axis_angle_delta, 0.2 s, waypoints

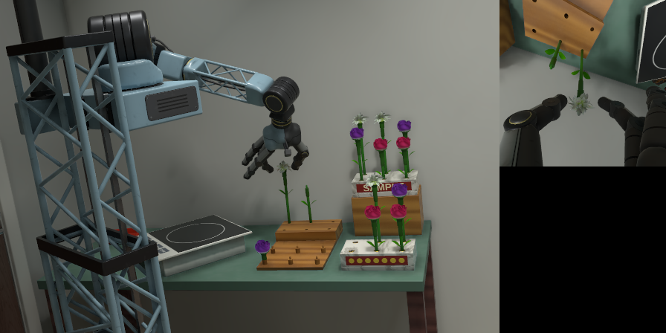R 621 117 229, 30 44 -85, -79 62 3, 55, tips 0 -40 176, 30 113 166, 0 38 178, -30 113 166. Camera -715 -1321 666, 63 75 -21, 74 -66 -13

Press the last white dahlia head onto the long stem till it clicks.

position: 0.1 0.0 0.0; gripper: 5.5; thumb: 0.0 0.0 0.0; index: 0.0 1.0 -0.8; middle: 0.0 0.1 0.0; ring: 0.0 1.0 -0.7
